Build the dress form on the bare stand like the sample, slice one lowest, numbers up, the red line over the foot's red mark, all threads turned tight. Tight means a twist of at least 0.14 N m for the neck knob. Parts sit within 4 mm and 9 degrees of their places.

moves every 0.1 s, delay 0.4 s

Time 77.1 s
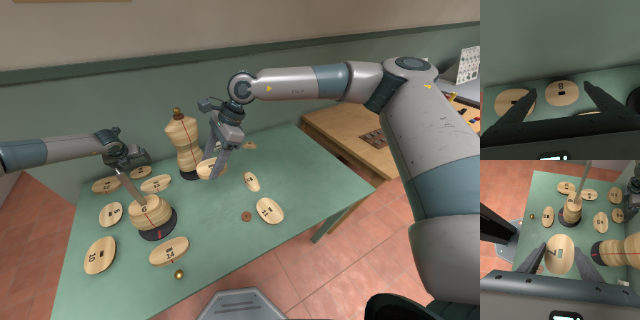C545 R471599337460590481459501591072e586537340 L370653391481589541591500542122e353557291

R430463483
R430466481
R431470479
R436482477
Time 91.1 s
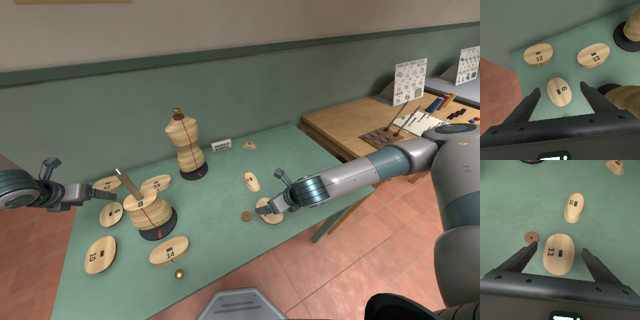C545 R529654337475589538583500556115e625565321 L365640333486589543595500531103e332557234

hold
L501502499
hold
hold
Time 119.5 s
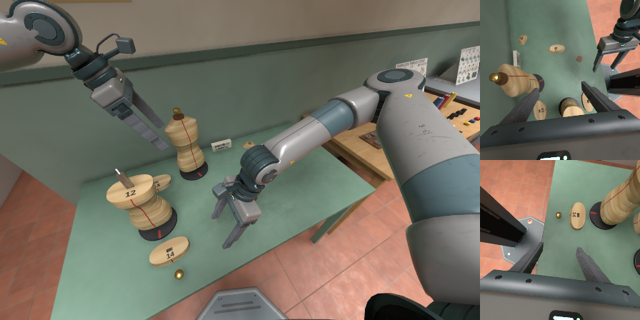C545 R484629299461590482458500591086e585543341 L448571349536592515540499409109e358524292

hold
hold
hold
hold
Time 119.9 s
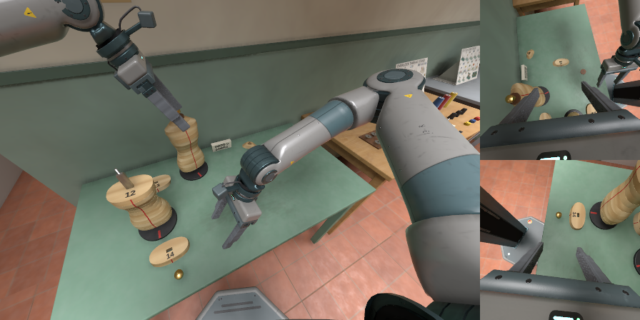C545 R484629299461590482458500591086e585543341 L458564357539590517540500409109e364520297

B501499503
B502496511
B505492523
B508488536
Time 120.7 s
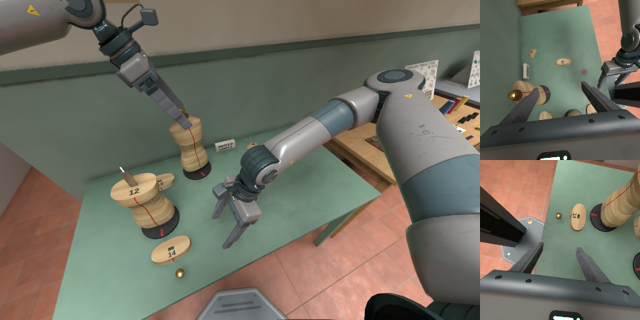C545 R484629300461590482458500591086e585543342 L459564357539590518541500409109e364520298

B517474579
B518474581
B519474581
B518474579
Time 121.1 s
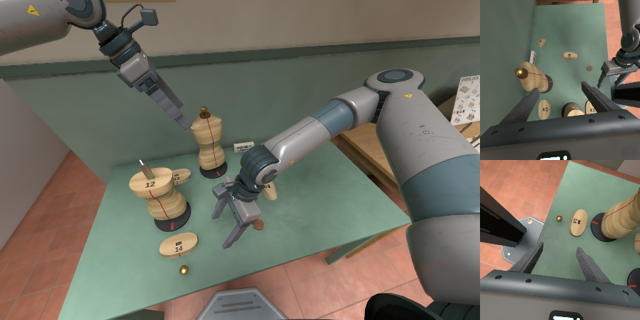C545 R484629299461590482458500591086e587543338 L459564357540590518541500409109e365521300

B517475576
B515477570
B514480561
B511483551
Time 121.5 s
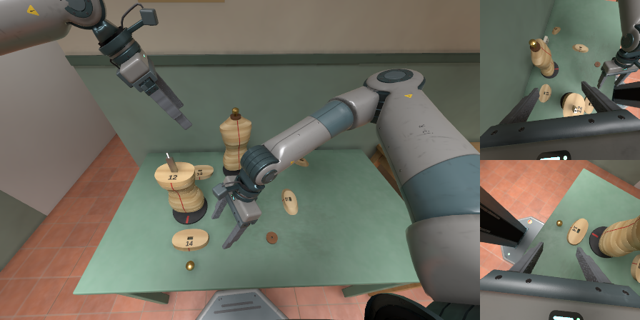C545 R484629299461590482458500591086e585543341 L459564357540590518541500409109e364521297

B509487540
B506491528
B503495515
hold
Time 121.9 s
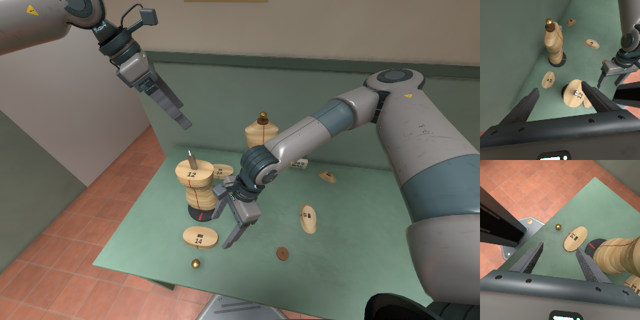C545 R484629299461590482458500591086e585543341 L459564357540590518541500409109e364520297

hold
hold
hold
L502500500
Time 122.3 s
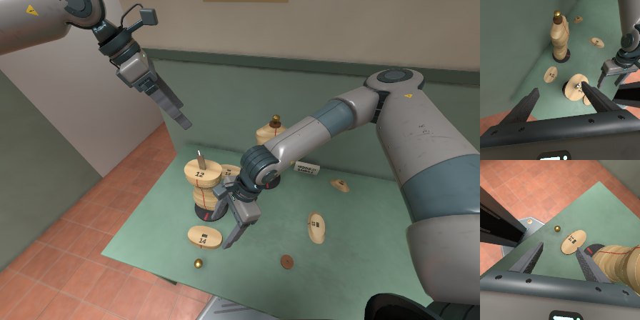C545 R484629299461590482458500591086e585543341 L459564357540590518541500409109e364520297

L508505502
L517512506
L529525513
L539538521
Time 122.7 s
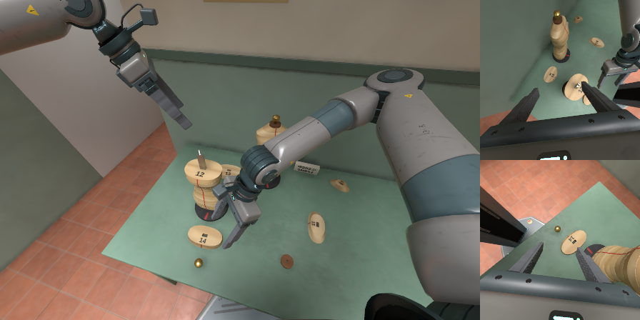C545 R484629299461590482458500591086e585543341 L459564357540590518541500409109e364520297

L540552527
L537562530e531526535
L530568530500503500500
L525571530500506499500
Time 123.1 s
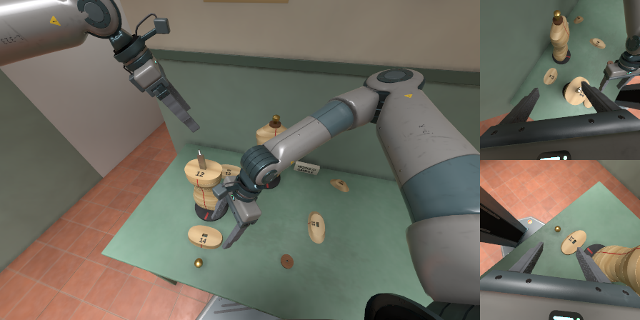C545 R484629299461590482458500591086e585543341 L466571361539590517540500409109e369523303

L521573529500514499500
L519574528499521499500
L517575528498526499500
L516575527497528499500
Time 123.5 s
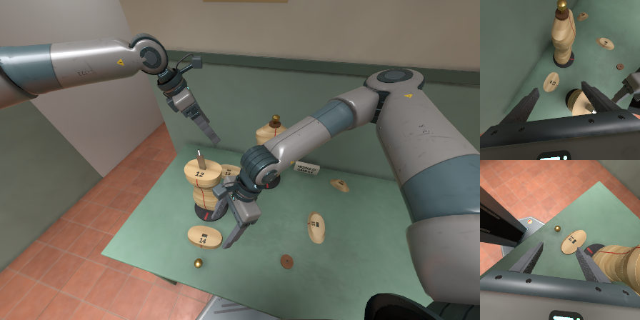C545 R484629299461590482458500591086e585543341 L477592371540591516538499407109e379532314

L515575526497529499500
L514575525498529499500
L513574523498525500500
L511571521499520500500
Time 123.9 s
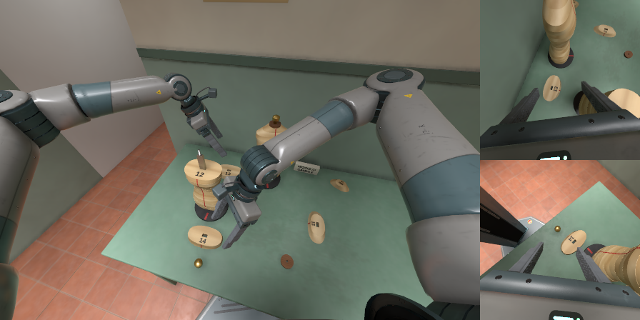C545 R484629299461590482458500591086e585543341 L483616380543590502513496401109e390550323

L508558515500513500500
L504544508
L501525503501502501500
hold
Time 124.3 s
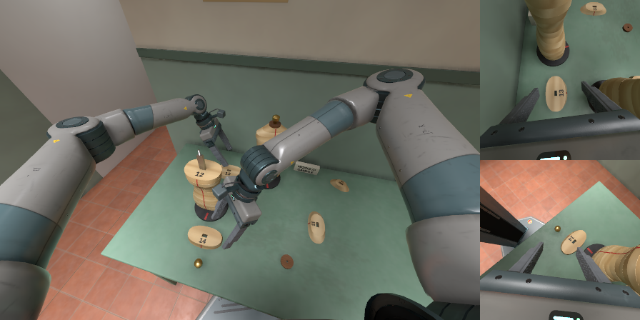C545 R484629299461590482458500591086e585543341 L487638388542590487486493401109e403564328

hold
hold
hold
hold
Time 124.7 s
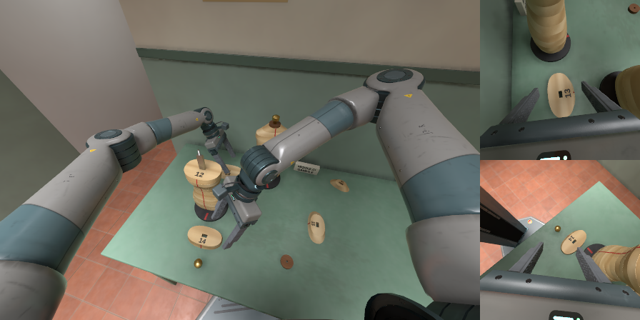C545 R484629299461590482458500591086e585543341 L488653391541590483477492403109e417575330

hold
L499498498
L498498498
hold
L498499499
hold
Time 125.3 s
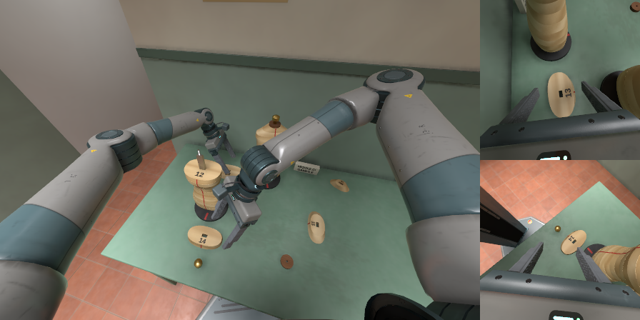C545 R484629299461590482458500591086e585543341 L488653391541590484477493403109e417575330

hold
hold
L500505498
L500512498
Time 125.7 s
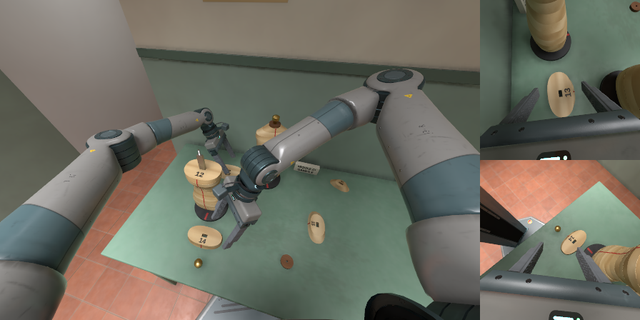C545 R484629299461590482458500591086e585543341 L488652391541590484478493403109e416575330

L500523497
L501530498
L501531498
L501525499501499499500
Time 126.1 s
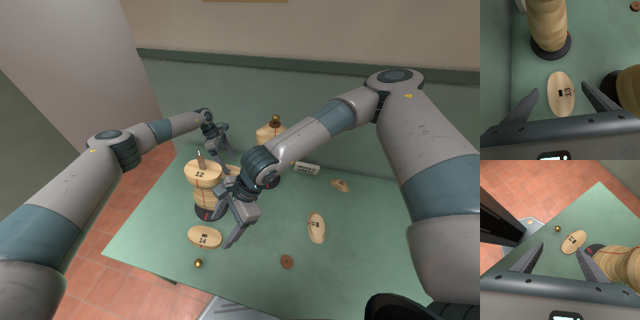C545 R484629299461590482458500591086e585543341 L487654391541590484478492403109e416576330

L500515498
hold
hold
hold
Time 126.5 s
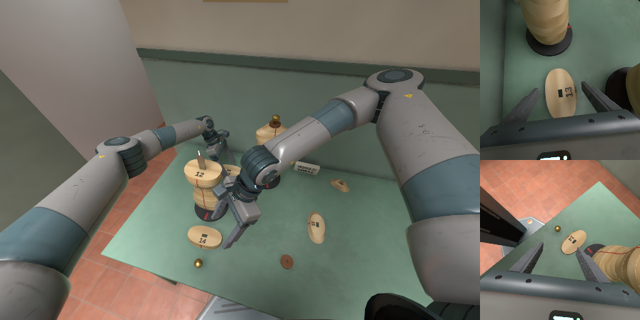C545 R484629299461590482458500591086e585543341 L488664390541590484478492403109e419581329

hold
L500499499500500501474
hold
hold
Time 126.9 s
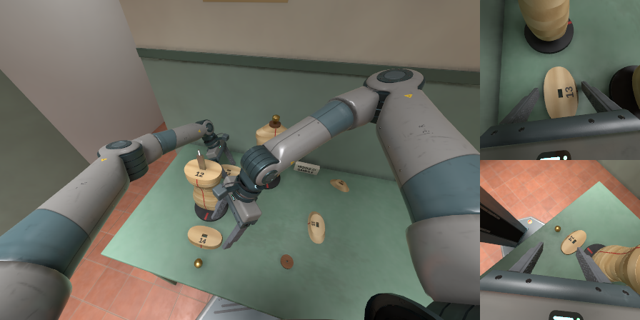C545 R484629299461590482458500591086e585543341 L488666390542590485478493403109e419583329

hold
L495499497
L487499494500500499497
L473500489e473498494
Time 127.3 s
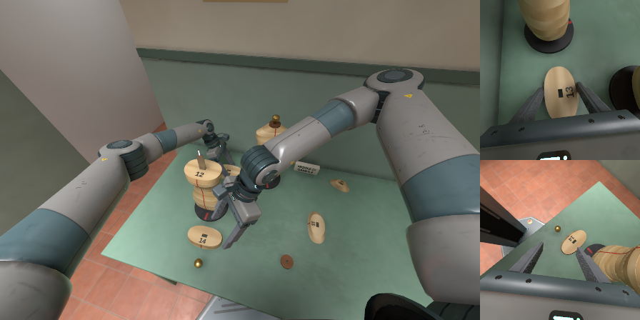C545 R484629299461590482458500591086e585543341 L488666390541590484478493403086e419582329

L459500483
L449500479
L442500476
L441500475500500500500
L440500474
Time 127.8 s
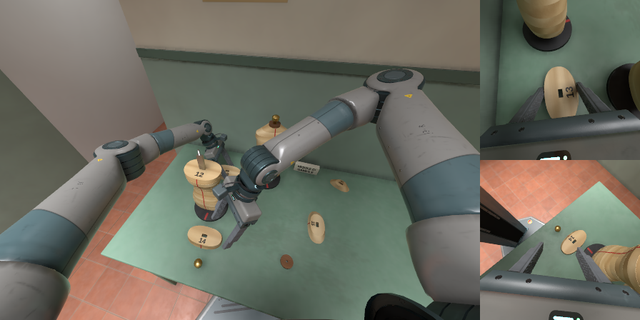C545 R484629299461590482458500591086e585543341 L483665389541590484478493403085e411581328

L442501471
L443500469
L446500464
L449500460
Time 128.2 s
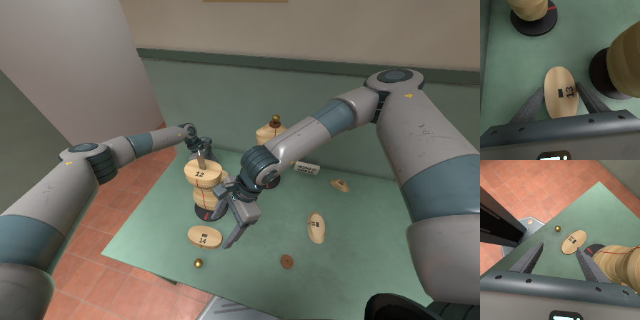C545 R484629299461590482458500591086e585543341 L465665382542590484479493403085e393580321

L455501454e453493464
L461501449500501500500
L467501444
L472501440500502500500
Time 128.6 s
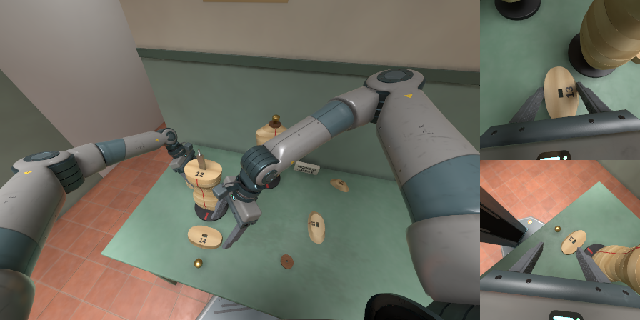C545 R484629299461590482458500591086e585543341 L447665372542590484479493403085e375579311

L477501438
L481501436500502500500
L483501436
L485501435499502500500
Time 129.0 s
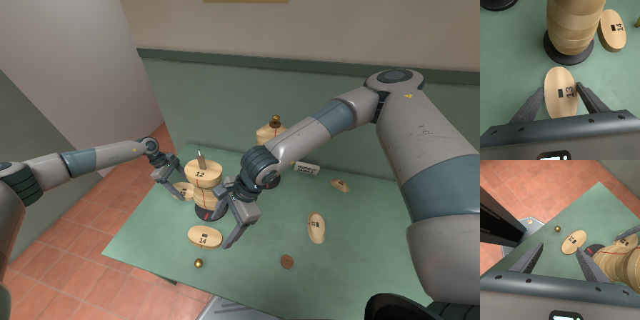C545 R484629299461590482458500591086e585543341 L435666359541590485479493403085e364577301

L485501435499502500500e473493457
L485501435e475492456
L486501435500502500500e477491456
L485501435
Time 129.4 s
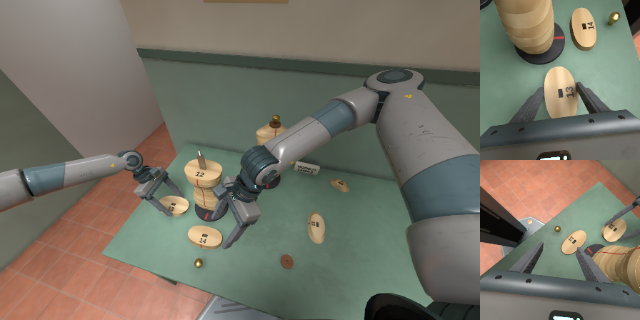C545 R484629299461590482458500591086e585543341 L427666337541590484477494403085e349575283

L486501436
L486501436
L488501442500502500500
L490501452
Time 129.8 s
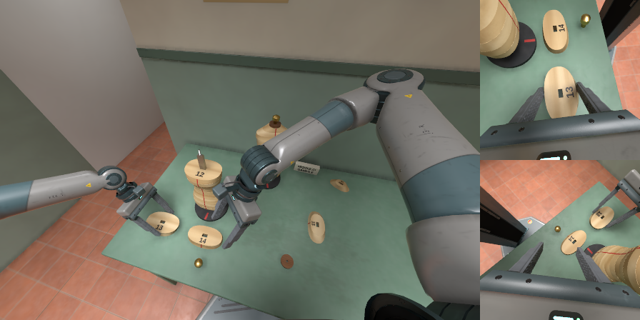C545 R484629299461590482458500591086e585543341 L423665319541590483476493403085e343572272

L493501466
hold
hold
hold
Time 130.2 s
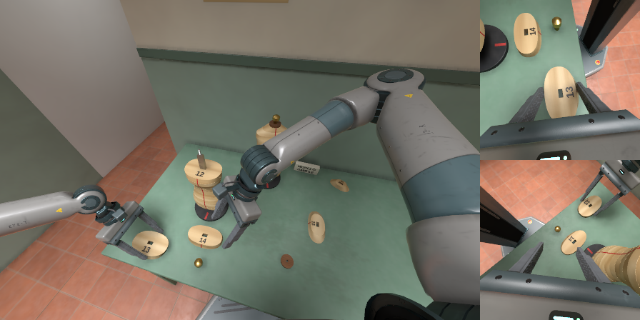C545 R484629300461590482458500591086e586543342 L418665298540590483474493404085e336569253

hold
hold
L501499499
hold
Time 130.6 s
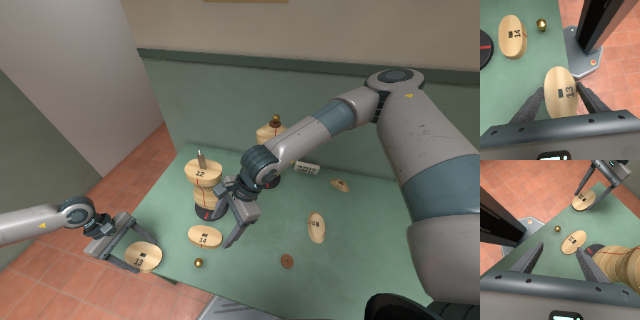C545 R484629300461590482458500591086e586543342 L416665292540590483474493404085e335568250

hold
hold
L501499499500500500513
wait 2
L500501498503500499500
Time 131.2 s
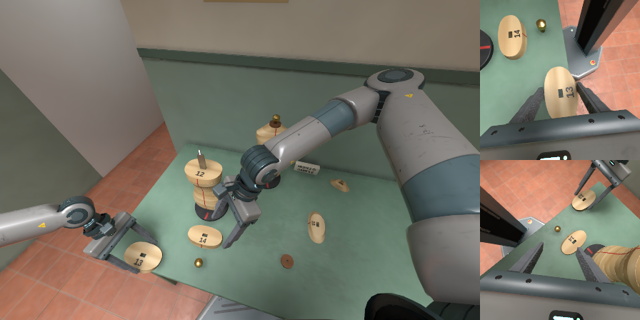C545 R484629300461590482458500591086e586543341 L416665292540590482473493404085e335568249

L500503497507500498500
L499504496511500497500
L499503497513500497500
L500502497510501497500
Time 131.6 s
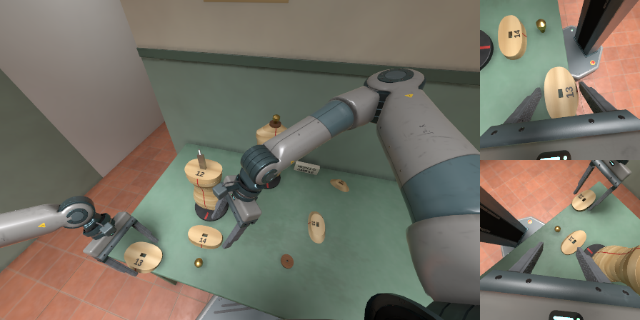C545 R484629300461590482458500591086e586543341 L416665292540590483473493404098e335568249

L501500498506501498488
hold
L501499500
L502494503
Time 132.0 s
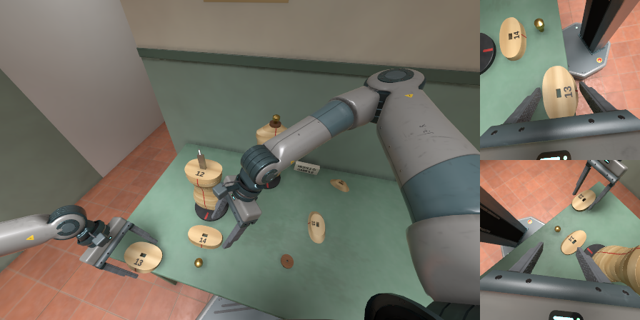C545 R484629300461590482458500591086e586543342 L416667291543590494473506404098e333566242

L503485508500499500495
L507469515
L511454520
L518441523
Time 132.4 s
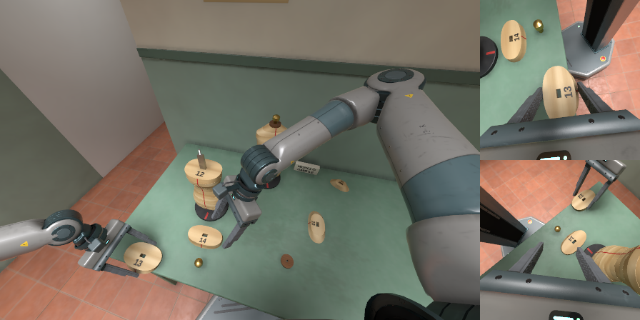C545 R484629300461590482458500591086e586543341 L416667291544590495472508404089e333566241

L524434522
L530431519500501500500
L533430516e505485532
L536430514
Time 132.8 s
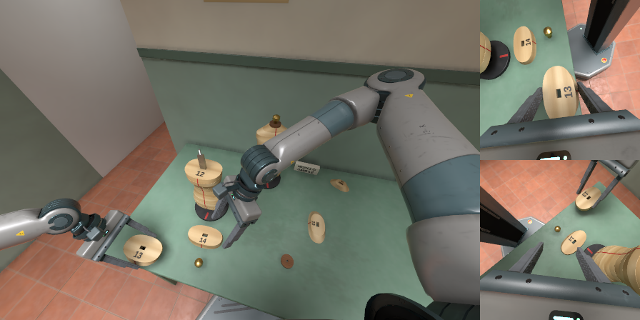C545 R484629300461590482458500591086e586543342 L418657296544590495473508404089e333565242

L537430513
L538431512
L539432511
L539432512
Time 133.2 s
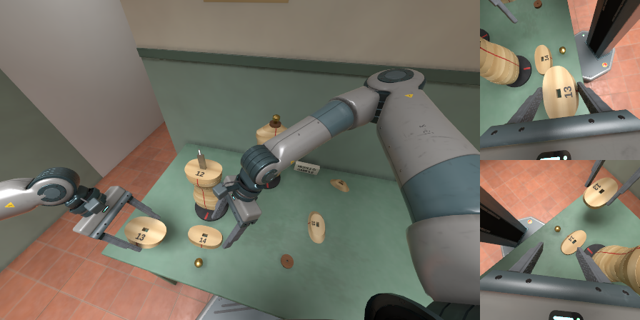C545 R484629300461590482458500591086e586543341 L428632303544590495473508404089e335560252

L540433514e522470551
L541434518
L541436522
L542440529
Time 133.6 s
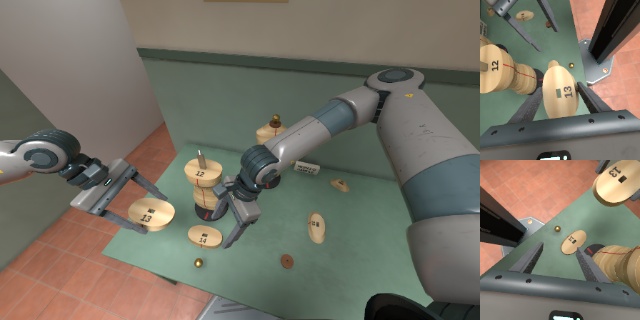C545 R484629300461590482458500591086e586543341 L440609307544590495473508404089e339553266

L541446536
L540457546e541474551
L537468554e542480548
L532482557e540488543
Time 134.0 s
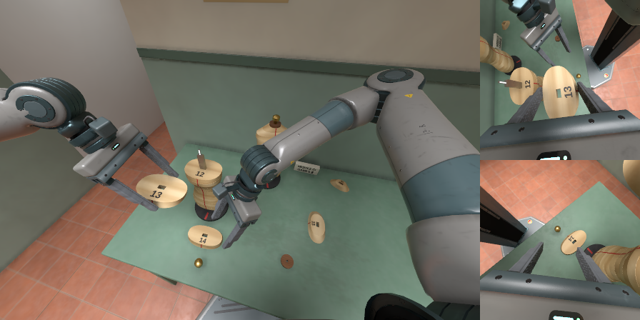C545 R484629300461590482458500591086e586543341 L452591313544590495473508404089e345545279

L527493553e535495536
L519505539
L511514523
L505514510
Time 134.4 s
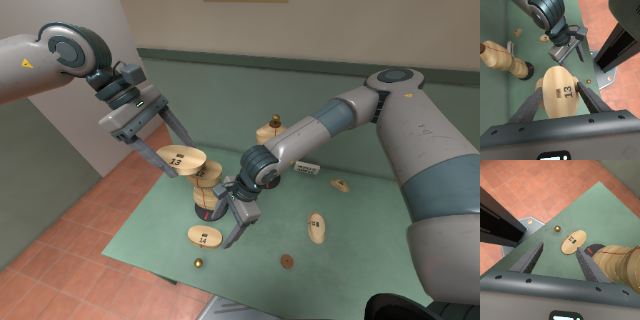C545 R484629299461590482458500591086e585543341 L465577330544590494472507404089e361535299

L501509502
hold
hold
hold
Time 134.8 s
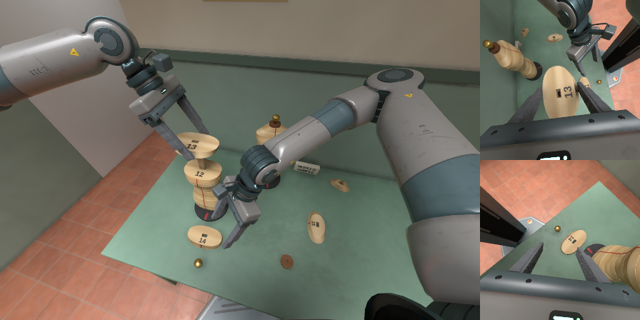C545 R484629299461590482458500591086e585542341 L470579341544590495473508404089e367536305

L501499499
hold
hold
hold
hold
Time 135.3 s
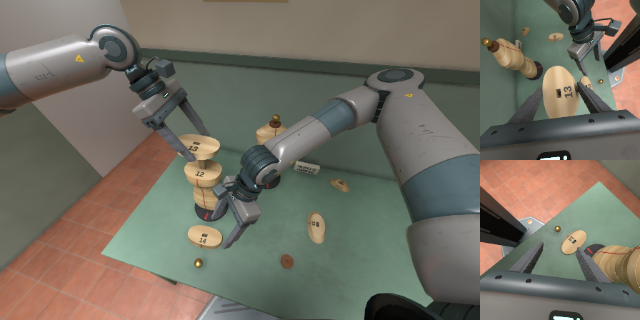C545 R484629299461590482458500591086e585542341 L470580341544590495473508404089e367536305

L502499499
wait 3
L502501500
L502503501
L502509501
L501515500
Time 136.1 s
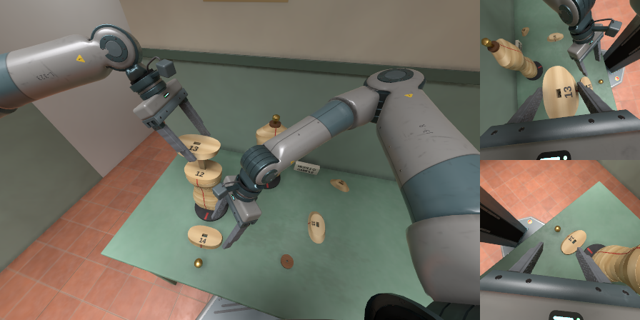C545 R484629299461590482458500591086e585542341 L470580341544590495473508404089e367536306

L501521499
L500525499
L500534499
L500541499
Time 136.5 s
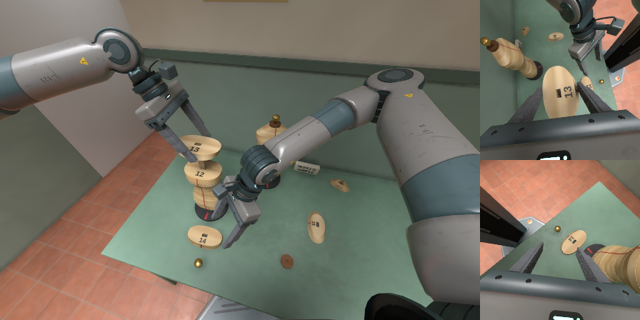C545 R484629299461590482458500591086e585542341 L471583341544590495473508404089e367538306

L501542499
L502537499e501517502
L502523499e500511501
L501511499501500501526
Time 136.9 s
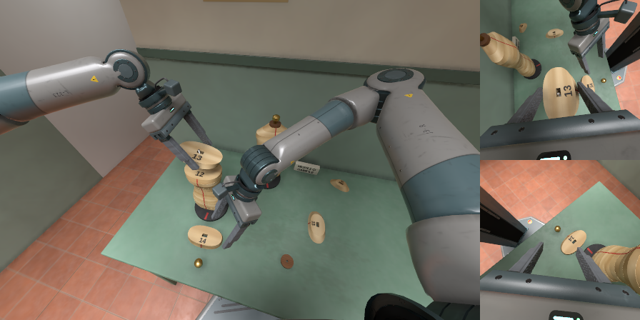C545 R484629299461590482458500591086e585542341 L471593342544590495473508404089e366544306

hold
hold
hold
L500498499
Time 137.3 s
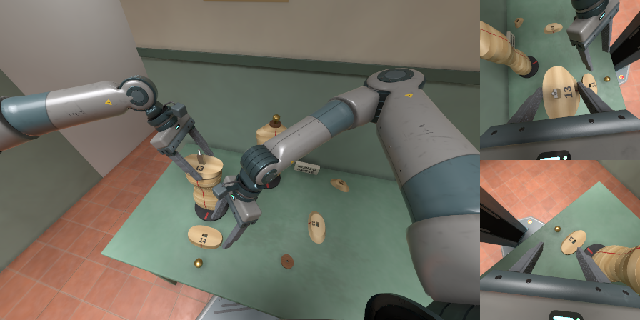C545 R484629299461590482458500591086e585542341 L471603342544590495473508404089e366548306

L497491499
L491481500500499500500
L479468503499494500500
L466461506499488500500
L455465509499478500500
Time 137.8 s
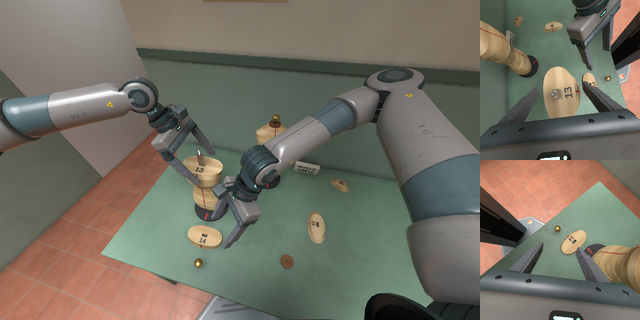C545 R484629299461590482458500591086e585542341 L471603342544590495472509404115e366548306

L449478512498469500500e469487462
L448496513498463500500
L449511514498461500500
L454523514498461500500
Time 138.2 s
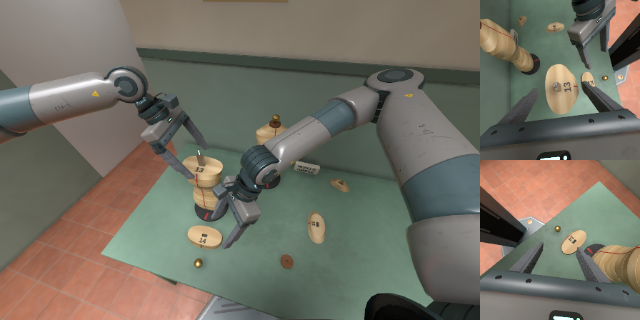C545 R484629299461590482458500591086e585542341 L465595343544590497478508403115e362545302

L457533512498461499483
L462539511498461499500
L465543510498461499500
L468545509498461499500
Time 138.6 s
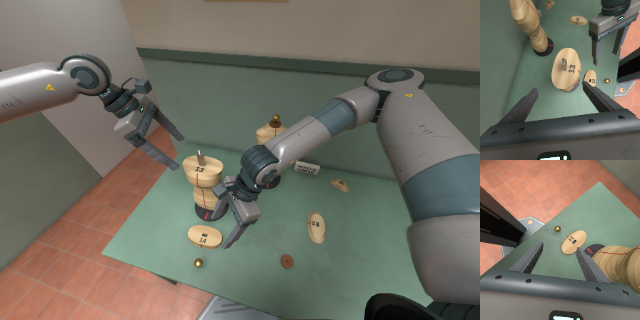C545 R484628299461590482458500591086e586542341 L446592348542590514520506402115e350543287

L470547508499461499500e493518489
L470549507499462499500e495518492
Re501502500 L471549507500466499500e497519494
L475543505500475499500e498519495
